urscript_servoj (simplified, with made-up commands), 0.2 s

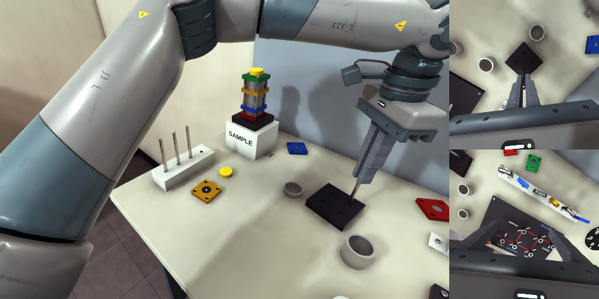R joints 6 134 21 117 141 -90 34, 365 -374 240, 0 0 -100, 0 -100 0, 128. L joints 121 3 -101 85 -59 84 11, 547 -94 105, 0 0 -100, 92 39 0, 7. Torso joints 514. Base. Head 23 35. Camera 135 32 397, 76 32 -57, 39 -92 0
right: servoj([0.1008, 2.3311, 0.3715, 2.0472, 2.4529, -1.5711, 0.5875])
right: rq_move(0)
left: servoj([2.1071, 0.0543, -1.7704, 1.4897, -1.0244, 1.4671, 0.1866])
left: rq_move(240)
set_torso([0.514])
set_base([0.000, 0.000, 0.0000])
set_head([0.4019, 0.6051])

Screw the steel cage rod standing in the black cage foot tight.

right: servoj([0.0996, 2.3323, 0.3723, 2.0441, 2.4541, -1.5730, 0.5861])
left: servoj([2.0614, 0.0635, -1.7142, 1.4934, -1.0764, 1.5086, -0.2324])
left: rq_move(255)
set_torso([0.513])
set_base([0.000, 0.000, -0.0003])
